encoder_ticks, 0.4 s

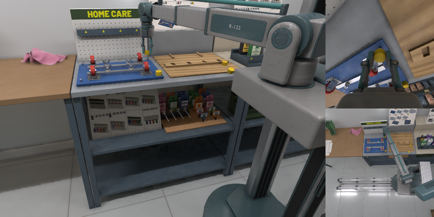R joints 69 91 175 175 0 -91 49, 340 -756 877, 0 0 -100, -88 48 0, 31. Torso joints 604. Base. Camera 583 512 1202, -23 -84 -49, -97 25 1
2833,3081,175,175,2047,1016,2610,31,604,0,0,2048

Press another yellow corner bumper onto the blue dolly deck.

2833,3063,174,174,2047,1034,2610,0,604,0,0,2048
